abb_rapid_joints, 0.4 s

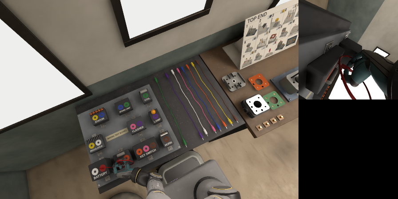R joints -66 37 -14 138 8 -69 -68, 380 319 72, 94 10 -33, -10 99 4, 2, tips 14 27 90, 15 47 92, 6 37 54. Torso joints 584. Base. Camera 282 130 901, 35 -11 -93, -45 -89 -6
MoveAbsJ [-66.1,37.1,-14.4,137.6,8.0,-69.0,-68.1], vmax, fine, tool0;
g_MoveTo 2.1;
Set_thumb [14.5,27.4,90.4];
Set_index [15.4,47.1,91.7];
Set_middle [5.5,37.1,53.9];
Set_torso [583.5];
Set_base [0.0,0.0,0.0];

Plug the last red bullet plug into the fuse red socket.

MoveAbsJ [-66.0,37.7,-14.4,137.3,8.0,-69.1,-68.0], vmax, fine, tool0;
g_MoveTo 0.0;
Set_thumb [15.2,34.0,87.9];
Set_index [16.4,41.7,89.2];
Set_middle [5.5,37.1,54.0];
Set_base [0.0,-0.1,0.0];
